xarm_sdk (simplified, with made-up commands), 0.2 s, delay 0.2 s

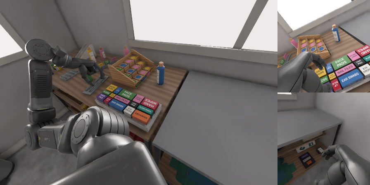R 246 -520 129, 24 42 -87, 87 -49 0, 65, tips 15 7 124, 24 87 125, 6 87 125, -10 40 66, -21 39 59. L 68 551 216, 15 -21 -97, -86 -50 -3, 46, tips 15 -16 124, 23 -77 126, 6 -78 125, -10 -40 65, -21 -39 60. Base. Head 63 40. Camera 90 75 497, 27 68 -68, 88 -46 -11
right.set_servo_cartesian([246.3, -520.1, 129.3, -180.0, -29.1, 60.6])
right.set_gripper_position(579)
right.move_thumb(14.8, 6.5, 124.4)
right.move_index(24.2, 87.2, 125.3)
right.move_middle(6.2, 86.6, 125.4)
right.move_ring(-9.8, 40.4, 65.8)
right.move_little(-21.1, 39.0, 59.4)
left.set_servo_cartesian([68.4, 551.5, 215.6, -178.4, -15.0, -60.3])
left.set_gripper_position(409)
left.move_thumb(15.2, -16.4, 124.0)
left.move_index(23.5, -77.4, 125.5)
left.move_middle(6.1, -77.8, 125.1)
left.move_ring(-9.9, -39.7, 65.4)
left.move_little(-21.3, -38.8, 59.6)
base.move(0.0, 0.0, 0.0)
head.move(62.8, 40.1)

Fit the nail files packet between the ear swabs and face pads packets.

right.set_servo_cartesian([246.4, -520.2, 129.1, -180.0, -29.1, 60.6])
right.set_gripper_position(584)
right.move_thumb(14.9, 6.1, 124.3)
right.move_index(24.1, 87.7, 125.3)
right.move_middle(6.1, 86.6, 125.4)
right.move_ring(-9.8, 40.5, 65.4)
right.move_little(-20.8, 39.0, 59.4)
left.set_servo_cartesian([61.4, 555.5, 219.1, -178.6, -14.9, -60.2])
left.set_gripper_position(411)
left.move_thumb(15.4, -16.5, 124.0)
left.move_index(23.4, -77.5, 125.5)
left.move_middle(6.0, -77.9, 125.0)
left.move_ring(-9.9, -40.6, 66.0)
left.move_little(-21.1, -39.4, 58.9)
